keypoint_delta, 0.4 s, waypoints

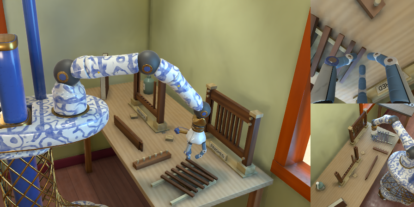R 207 881 1270, -8 99 7, 67 0 74, 30, tips 0 -23 146, 20 11 147, -20 12 146. Base. Camera 1635, 2 44 90, 100 -4 0

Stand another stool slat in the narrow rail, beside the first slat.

R501528502495499494501501501i500500500m500500500 B500500500
